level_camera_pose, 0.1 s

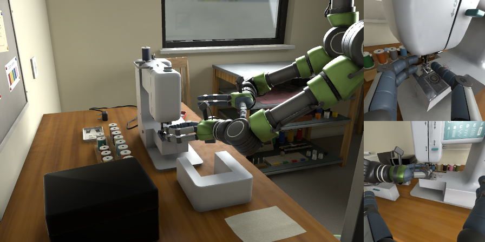R 115 295 937, -80 12 -59, -59 -4 80, 126, tips 0 -103 127, 12 101 130, -12 102 129. L -33 329 839, -94 15 30, 30 0 95, 26, tips 0 22 145, 12 -21 146, -12 -21 146. Base. Camera 433, 0 34 94, 100 0 0
R529574484420512441441496580126t500500500i500500500m500500500 L492582460406515530530500595026t500500500i500500500m500500500 B500500500

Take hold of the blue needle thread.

R529574484419509442442500582126i500502498 L492582460406515530531500595026i500499500
